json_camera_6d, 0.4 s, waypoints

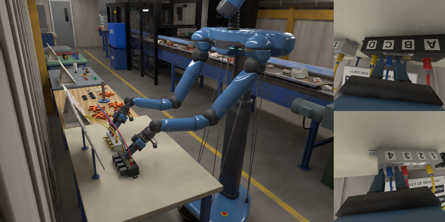R -361 124 1634, -49 84 -22, 73 26 -63, 28. L -217 233 1366, -71 68 18, 12 37 -92, 28. Base. Camera 795, 1 -93 -37
{"right": {"position": [-0.361, 0.124, 1.634], "rotation": [0.478, 0.469, 0.743, 0.729, 0.260, -0.633], "gripper": 0.028}, "left": {"position": [-0.217, 0.233, 1.366], "rotation": [0.695, 0.632, 0.343, 0.117, 0.372, -0.921], "gripper": 0.028}, "base": [0.000, 0.000, 0.000]}

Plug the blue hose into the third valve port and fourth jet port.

{"right": {"position": [-0.343, 0.104, 1.645], "rotation": [0.478, 0.468, 0.744, 0.729, 0.262, -0.633], "gripper": 0.028}, "left": {"position": [-0.192, 0.221, 1.365], "rotation": [0.695, 0.632, 0.343, 0.117, 0.372, -0.921], "gripper": 0.028}, "base": [0.000, 0.000, 0.000]}
